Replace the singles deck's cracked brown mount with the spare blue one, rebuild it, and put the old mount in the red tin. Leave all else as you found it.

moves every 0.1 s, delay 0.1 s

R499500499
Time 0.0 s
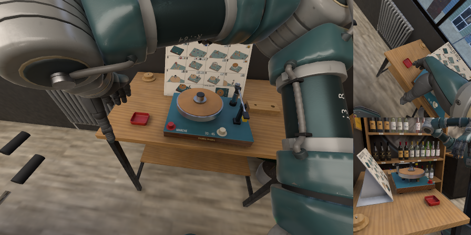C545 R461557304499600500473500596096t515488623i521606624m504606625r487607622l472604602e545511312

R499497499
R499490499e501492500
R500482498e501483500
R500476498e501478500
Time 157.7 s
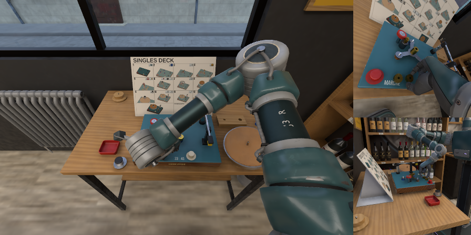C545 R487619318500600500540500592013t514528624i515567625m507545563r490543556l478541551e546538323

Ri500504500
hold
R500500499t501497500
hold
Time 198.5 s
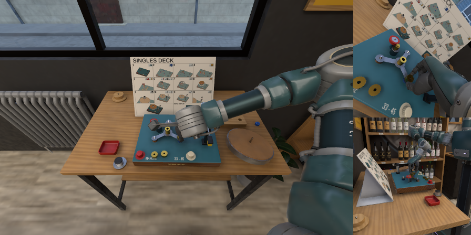C545 R502615335500600500473500596010t515529624i515564625m507545563r490542556l478542551e589537305

R499499499500463501500
R499499499500482501500
R499499499500496501500
hold
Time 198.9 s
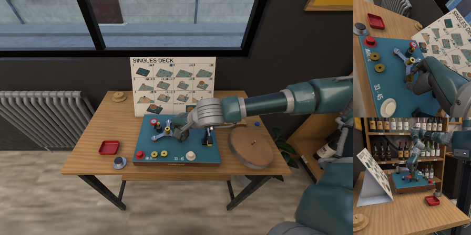C545 R502615335500600500435500576010t515529624i515564625m507545563r490542556l478542551e594538301

hold
R499499499500505500500t500512497i502487496r500501500
R499499498500513500500t500505499i501494499e498511504
R499500498500530499500t501500500i500501500r500499500e492518513
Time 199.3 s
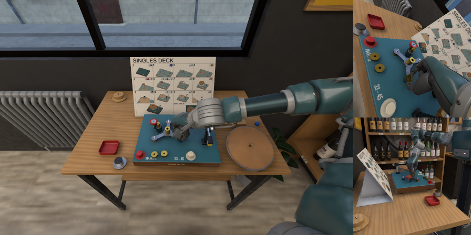C545 R502614335500600500440499580010t515529624i515564625m507545563r490543556l478542551e594540302

R500500498499546499500t501499500i500501500r500499500
R499499498500554500500t501498500i500501500
R499499499501557499500t501497500i500501500e449497533
R500500499501557499500t501496500i500503500e445494529
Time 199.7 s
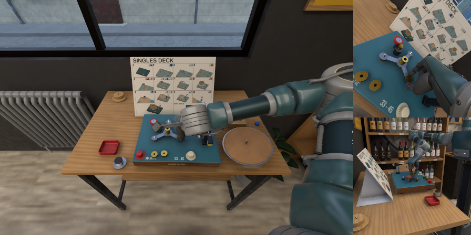C545 R502614335499600499501501600014t515527624i515567626m507545563r490542556l478542551e579542313

R500500498500557499500t500497500
R500499498500557499500i500503500m500499502r500500501l500499501e449489517
R500499498500557498500m500499505r500498503e450477511
R499498499500557498500m500500506r500499506l500499504e457481507
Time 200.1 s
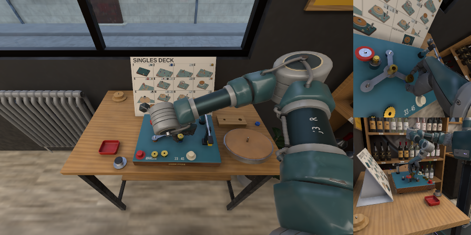C545 R502615334498600500575501567018t515524624i515570626m507545564r490542557l478541551e558537321

R499499499500557499500m499500506e467489504
R500499499500557499500m499500506r500500503l501499506
R499499499500556499500m500499504r500500502e489507503
R499500499500556500500m500499503r500500502l501499504
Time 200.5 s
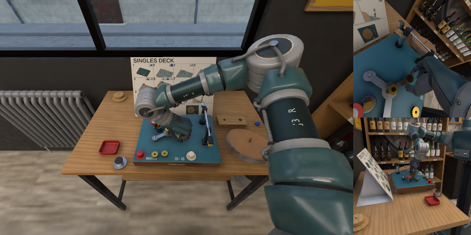C545 R502615334500600500599500489018t515524624i515571626m506544572r490540562l478540557e549536322

R499500499500556500500m500500502r500500502
R499499500500556500500r500500502
R500500500500555500500r500500502e519507498
R499500500500555500500
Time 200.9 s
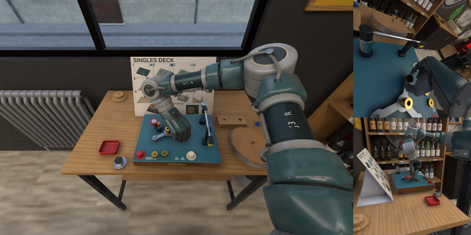C545 R502614334500600500559500419018t515524624i515571626m506544574r490540565l479539559e554540322

R499500499501556500500
R500500499501556500500
R501500499501552501500
R500500499500533501500
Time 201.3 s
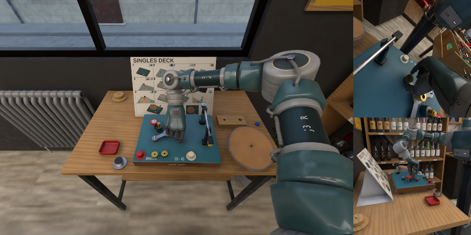C545 R501614335501600500481500402018t515524624i515571626m506544574r490540566l479539560e569542318

hold
hold
hold
hold
